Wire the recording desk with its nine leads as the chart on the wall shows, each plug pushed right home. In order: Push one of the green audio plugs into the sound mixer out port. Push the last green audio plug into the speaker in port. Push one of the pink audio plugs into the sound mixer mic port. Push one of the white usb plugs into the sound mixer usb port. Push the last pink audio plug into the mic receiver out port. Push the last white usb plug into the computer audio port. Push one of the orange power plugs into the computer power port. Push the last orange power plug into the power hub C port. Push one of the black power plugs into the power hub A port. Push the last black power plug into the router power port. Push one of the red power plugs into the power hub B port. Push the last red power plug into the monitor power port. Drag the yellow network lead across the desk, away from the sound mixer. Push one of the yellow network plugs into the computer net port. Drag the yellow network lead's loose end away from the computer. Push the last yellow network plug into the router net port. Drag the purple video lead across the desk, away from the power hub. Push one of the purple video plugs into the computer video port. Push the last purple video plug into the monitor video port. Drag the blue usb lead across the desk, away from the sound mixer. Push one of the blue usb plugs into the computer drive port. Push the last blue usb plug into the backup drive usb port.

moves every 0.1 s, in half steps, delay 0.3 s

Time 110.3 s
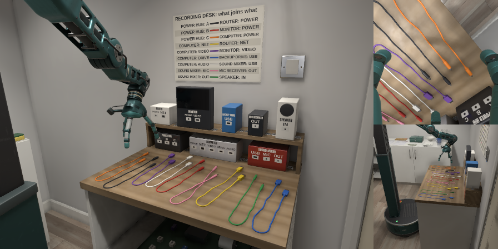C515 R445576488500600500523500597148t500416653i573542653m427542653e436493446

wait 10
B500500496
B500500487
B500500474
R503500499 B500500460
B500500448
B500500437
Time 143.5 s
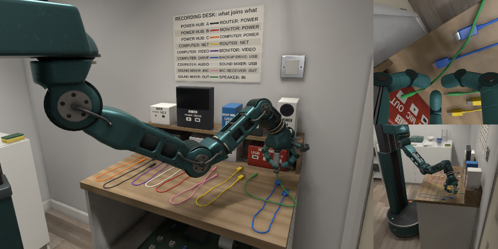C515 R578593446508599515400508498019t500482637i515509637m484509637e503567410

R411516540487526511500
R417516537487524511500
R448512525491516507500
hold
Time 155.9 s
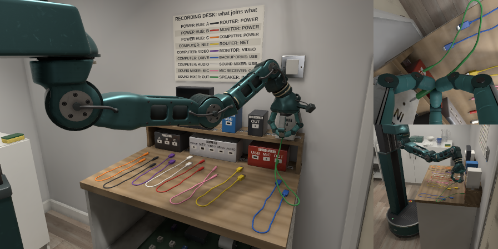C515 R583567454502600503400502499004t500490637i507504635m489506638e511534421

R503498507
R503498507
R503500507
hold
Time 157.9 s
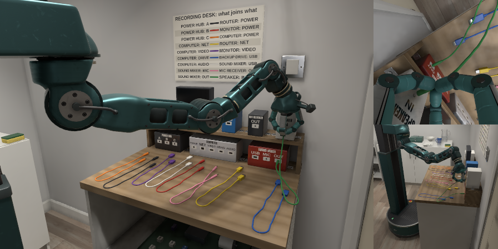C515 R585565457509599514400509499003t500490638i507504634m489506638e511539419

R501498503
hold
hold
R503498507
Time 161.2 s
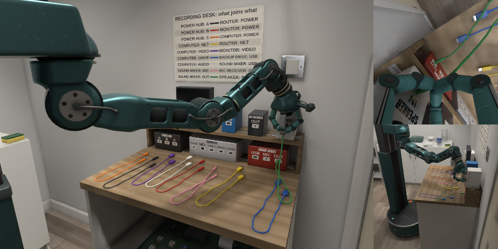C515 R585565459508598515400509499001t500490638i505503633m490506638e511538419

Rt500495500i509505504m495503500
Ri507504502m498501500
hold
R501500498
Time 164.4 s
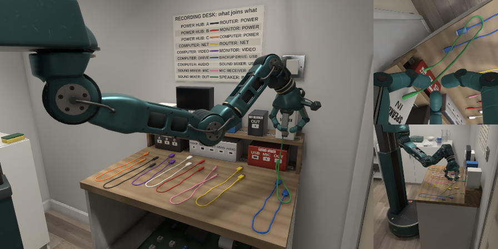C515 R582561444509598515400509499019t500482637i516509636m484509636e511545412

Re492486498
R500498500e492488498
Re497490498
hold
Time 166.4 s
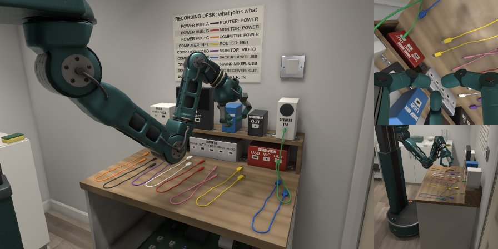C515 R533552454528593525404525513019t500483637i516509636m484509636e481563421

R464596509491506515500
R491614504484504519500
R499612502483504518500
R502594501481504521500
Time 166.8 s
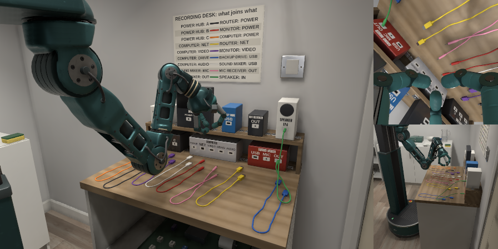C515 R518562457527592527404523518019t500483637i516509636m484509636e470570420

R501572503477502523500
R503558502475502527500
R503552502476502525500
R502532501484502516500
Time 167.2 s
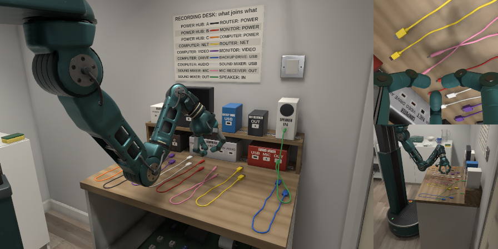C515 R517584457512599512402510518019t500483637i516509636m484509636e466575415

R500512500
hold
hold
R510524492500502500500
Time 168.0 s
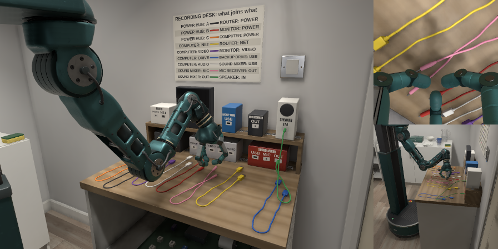C515 R518595456500600500402500520019t500483637i516509636m484509636e468573416

R501528498
R500520500
R500514500
hold
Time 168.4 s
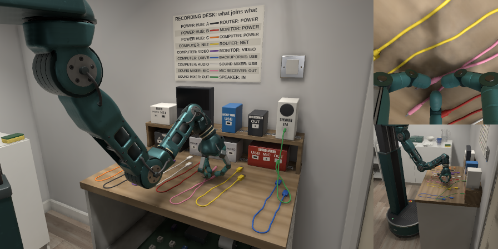C515 R520605454500600500402500522019t500483637i516509636m484509636e466577412

hold
hold
hold
Ri500500501
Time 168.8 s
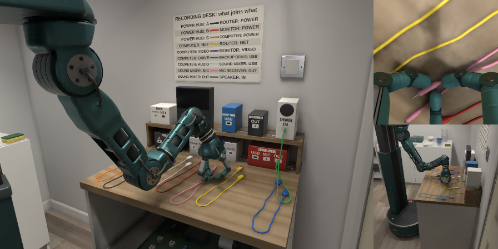C515 R520606454500600500402500522019t500483637i516509636m484509636e466577411

R501500503
hold
hold
R500502500
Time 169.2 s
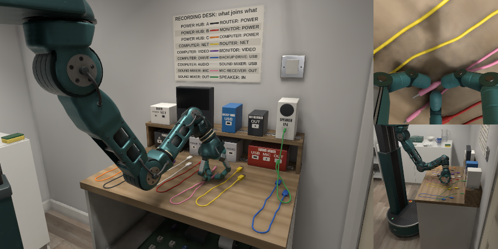C515 R520606454500600500402500522019t500483637i516509636m484509636e466577411

hold
Rt500503500i497498500m502499500
Rt500505500i495497500m504498500
Rm504498500
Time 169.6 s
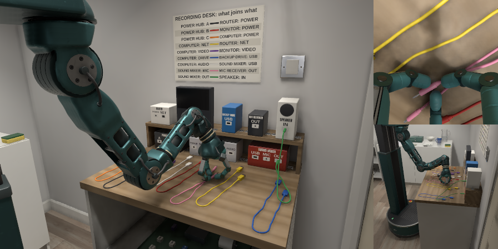C515 R520606454500600500402500522019t500483637i516509637m484509636e466577411

Rt500504500i496497500m504498500
Rt500504500i496498500m504498500
Rt500499500i496498500m500500499
Rt500499499i496497500m500500499
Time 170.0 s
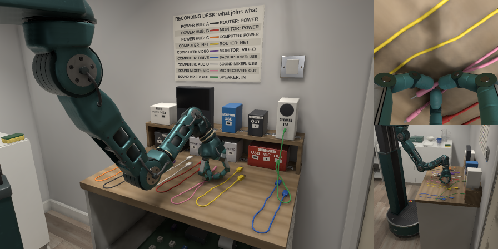C515 R520606454500600500402500522010t500487637i511506636m488507637e466577411

Ri496497500
Ri496498500
Ri496498500
Ri496498500
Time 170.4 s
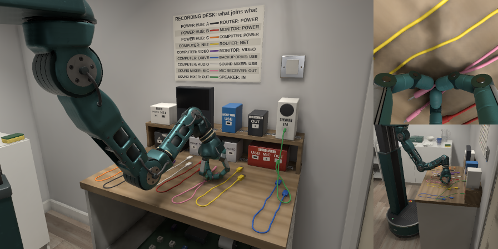C515 R520606454500600500402500522006t500487637i507504636m488507636e466577411

Ri496498500
Rt500503498i498499497m503498498
Rt500502500i498499500m502499500
Rt500505500i498499500m504498500
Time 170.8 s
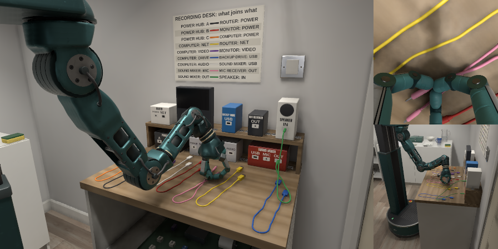C515 R520606454500600500402500522003t500487637i503502637m488507636e466577411

hold
R500500500501500498500t500506500m504497500
R500502500512500488500t500502499m502499499
R498504499524500479500t500505496i494497496m506497496
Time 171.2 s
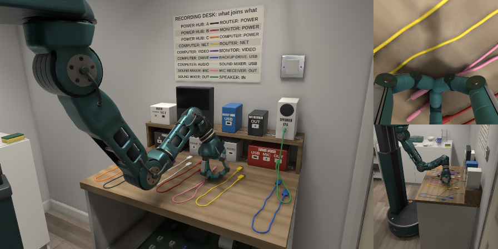C515 R520606454501600500402500522001t500489638i503501637m490506637e466577411

R499504497530500474500t500508494i490494493m509495493
R498504499530500474500t500509494i489494491m510494492
R500504500520500482500
R502500501
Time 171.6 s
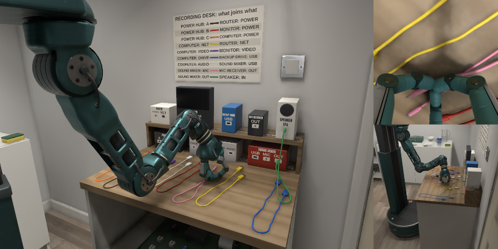C515 R520606454510599511403507523000t500490637i503501637m490506637e462580407

R503490502i490494492
R502478504
R499462502
R498454499
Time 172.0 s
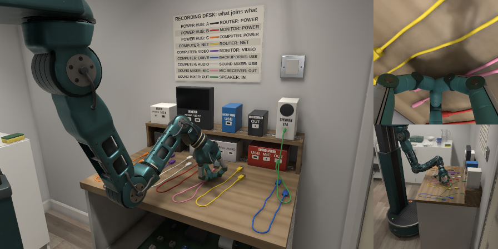C515 R520605454520596521404515524000t500490637i502501637m491505637e457584400

R498466499
hold
Rt500506496i495497494m507496494
Rt500502498i499500498m503498498
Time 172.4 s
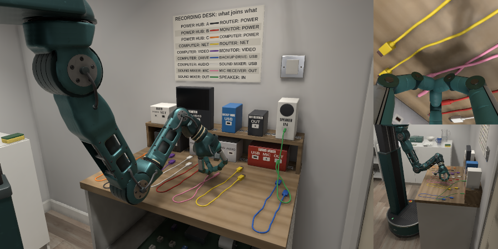C515 R520598455520595522404515524000t500490637i502501637m491505637e458583402

R502498501499500502500i500500498m502499498
R502492508491500507500t500499499i503501499m500500499
R502486515485498514500t500494499i508505500m496503499
R502482520480496518500t500491500i512507501m493504500
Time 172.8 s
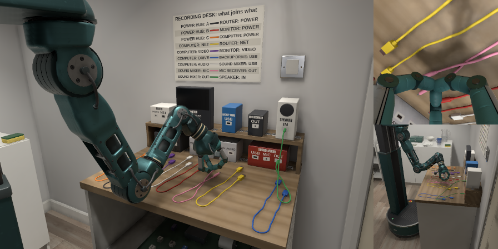C515 R520597455520596522404515524000t500490637i504502637m491505637e459582403

R502482520480496518500
R500480519478498517500i506503500
R501482517480498518500t500499500
R500488512488498512500
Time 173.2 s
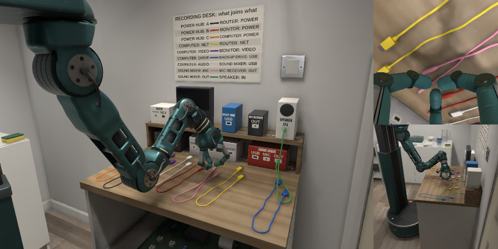C515 R521595457510599511403508521015t500483636i513507637m486508636e464578410

Rt500501500
Ri499500500m501500500
R501498498500500500500
hold
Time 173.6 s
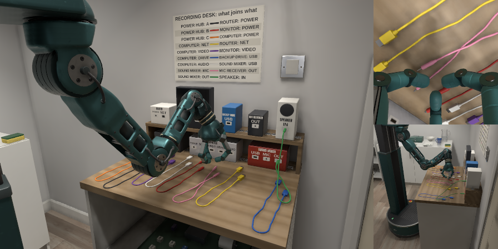C515 R520592460500600500402500519021t500481637i516509636m484509637e470571419

R503504499
R509526493
R516548489499500502500
R516556489
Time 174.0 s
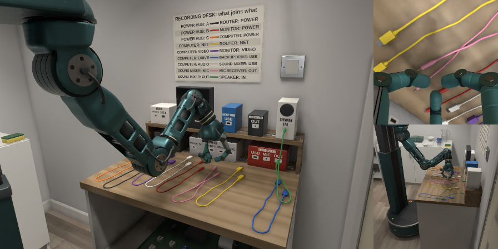C515 R521592460500600500402500519019t500482637i516509636m485509637e470571419

R511552493
R504538498
R500526500
R498518499
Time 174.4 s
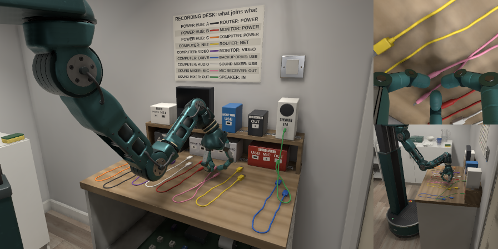C515 R523602458499600500402499519019t500482637i515509636m485509637e469573415

R500514500
hold
hold
hold
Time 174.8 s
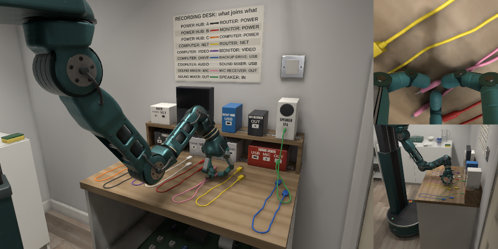C515 R523606458500600500402500519019t500482637i515509636m485509637e468575414

Rt500505500i496498501m504497500
hold
Rt500505500m505497500
Rt500504500i496498500m505497500
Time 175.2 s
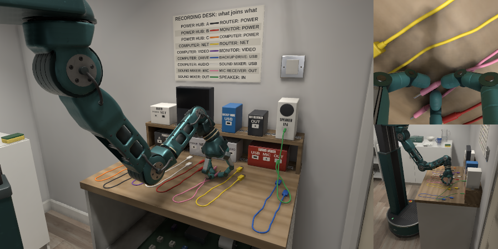C515 R523606458500600500402500519019t500482637i515509636m485509637e468575414

Rt500504500i496498500m505497500
Rt500499500i496497500m500500499
Rt500503498i497498498m504498497
Rt500506496i494496495m508496494
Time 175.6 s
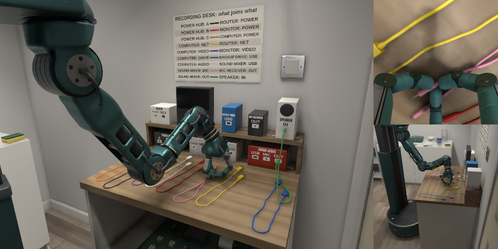C515 R523606458500600500402500519009t500488637i512507637m489506638e468575414

Rt500508495i492495494m511494492
Rt500508495m511494492
R500500500506500494500
R501502498517500482500t500506496i495497497m508495494
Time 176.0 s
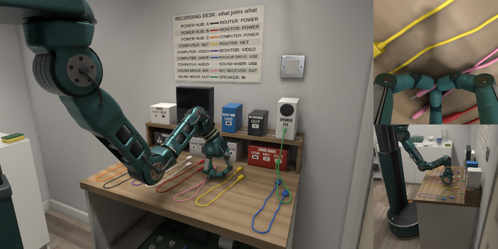C515 R523607458500600500402500519006t500488637i509505635m490506637e468575414

R499504497527500474500
R499504497533500473500i494497496m509495493
R498504499526500480500t500507495i493496495m510494492
R500504500513500489500t500508495m511494492
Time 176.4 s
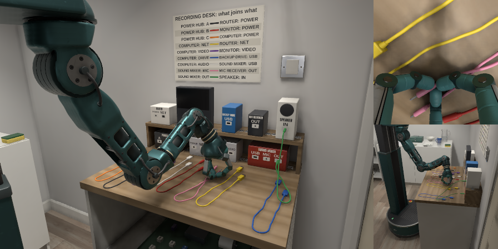C515 R524606458507599507402506519006t500488637i509505635m490506638e466577411

R503498502
R503486502
R502472501
R500456500t500507495i494497496m510494493
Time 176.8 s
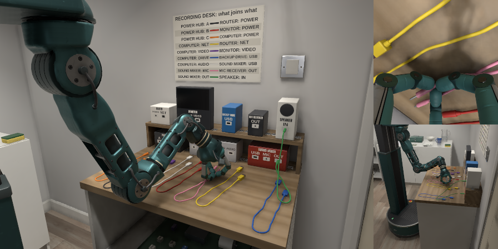C515 R524605458519596521403514521005t500489637i508505635m490506638e459582403

R500458500t500506496i496497497m509495494
R499476502
hold
hold
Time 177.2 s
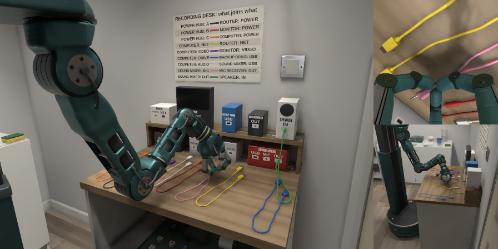C515 R524599458519596521403515521005t500489637i508505635m490506638e461581405

hold
R500456500496498500500
R502416497492498498500
R511404478489496498500
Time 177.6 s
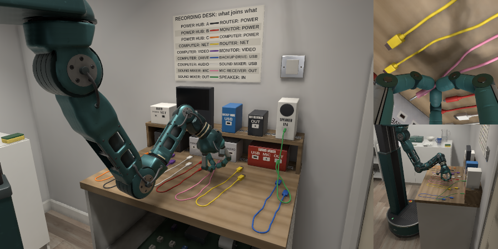C515 R524597458519596521403514521005t500489637i508505635m490506638e461581406

R519426453487496499500t500507495i494497496m510494493
R530464427487496499500i493496495m511494492
R537500410488496500500t500506496i495497497m509495494
R541522401488496500500
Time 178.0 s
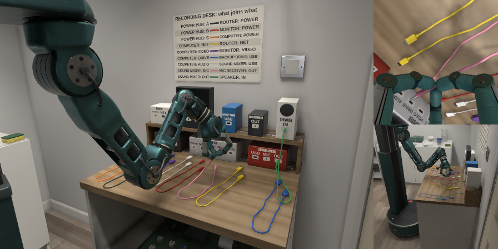C515 R526581454520597515403517517005t500489637i508505635m490506638e468576412

R541524401489496498500
R539526402489496498500
R540526405489496498500
R550528420488496497500
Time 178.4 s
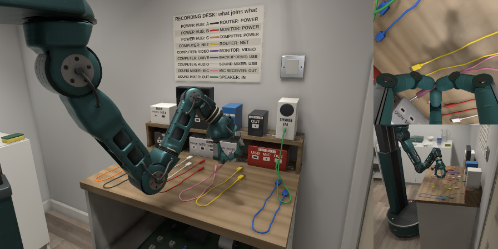C515 R532582437520598509403518514005t500489637i508505636m490506638e470577406

R560528447488496497500
R561526506488496497500
R558520563489496498500t500507495i494496495m510494492
R553516595492496498500t500508495i493496495m511494492
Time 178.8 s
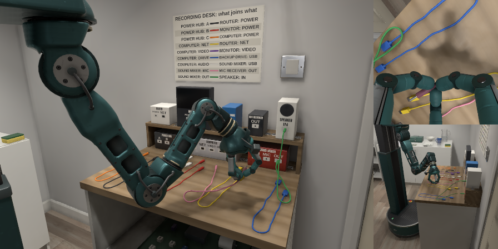C515 R543589418520598501402520509005t500489637i508505636m490506638e472580395

R550514600495498497500t500508494i493496494m511493491
R550512600495498497500
R549512597495498497500
R545510589495498497500
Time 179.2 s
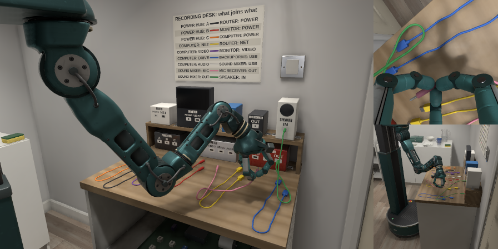C515 R555593433521598495402521505005t500489637i508505636m490506638e479574404

R538510581495498497500
R530510567497498498500
R524512554
R520514545501498498500
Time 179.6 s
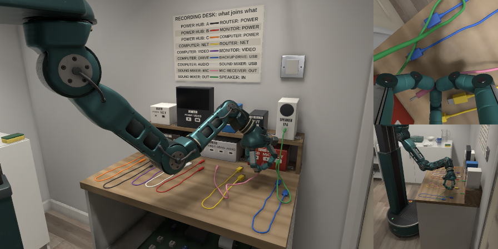C515 R564595450522597491402522503005t500489637i508505636m490506638e486563416

R518516536
R512510523
hold
Rt500506496i495497497m509495494
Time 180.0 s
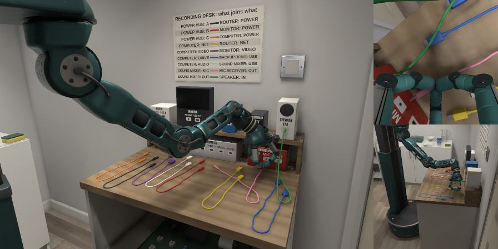C515 R569598458522597490403522501005t500489637i508505636m490506638e489557421

hold
R500500500
R501502505i495497496
R504504509
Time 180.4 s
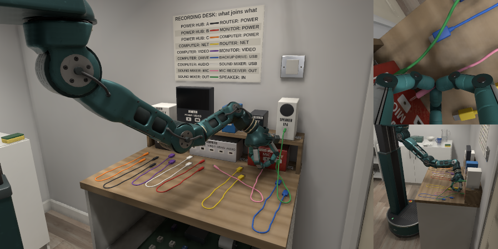C515 R570599460523597490403523501005t500489637i508505636m490506638e490554423

R506504513
R504504512500498500500
R504502509
R503500507
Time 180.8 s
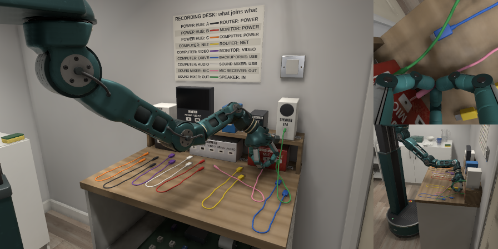C515 R570600462522597490403523501005t500489637i508505636m490506638e491552424

R504500509t500507495i494497495m510494492
R504500509t500508495i493496495m511494492
R504498509t500508494i493496494m512493491
hold
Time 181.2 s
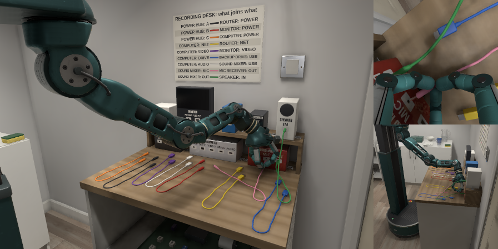C515 R571600463523597491403523501005t500489637i508505636m490506638e492552424

hold
hold
R503496507497500501500
R503492507501500498500
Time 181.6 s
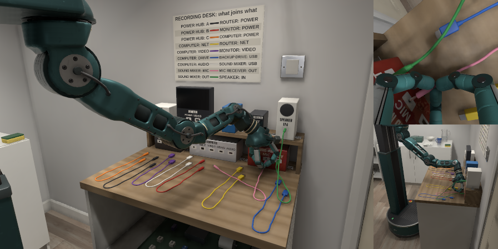C515 R571600463524597493403524501005t500489637i508505636m490506638e491552424

R503490507504498498500
R501490505504498498500
R503490507505498496500
R502488508508498495500
